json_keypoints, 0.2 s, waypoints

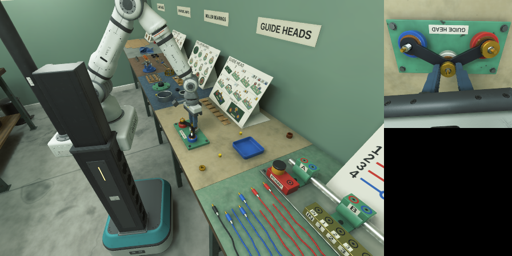R 10 -440 65, 0 0 -100, 91 41 0, 27. Base. Camera -805 -400 637, 80 -3 -59, -8 -99 -6
{"arm": {"points": [9.8, -440.1, 185.0, -12.1, -449.5, 65.0, 31.1, -430.4, 65.0]}, "base": [0.0, 0.0, 0.000]}

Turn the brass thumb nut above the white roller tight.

{"arm": {"points": [9.7, -440.2, 184.8, -21.4, -444.0, 64.9, 40.3, -436.0, 64.8]}}
